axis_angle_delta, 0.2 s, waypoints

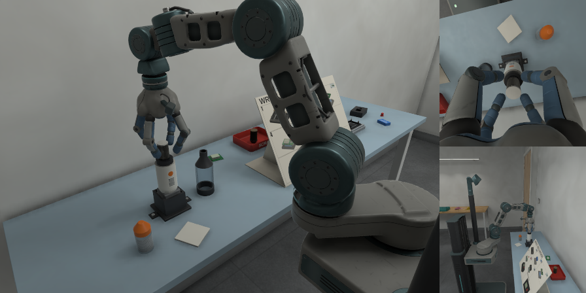R 541 284 968, 0 0 -100, 80 59 0, 54, tips 0 -36 157, 36 0 157, 0 36 157, -36 0 158. Camera -111 568 1322, 72 -52 -46, -59 -80 -3

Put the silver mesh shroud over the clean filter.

position: 0.0 0.0 0.4; rotation: -0.01 0.01 1.00 0.5; gripper: 5.3; thumb: 0.0 0.1 0.0; index: 0.0 0.0 0.0; middle: 0.0 -0.1 0.0; ring: 0.0 0.0 0.0
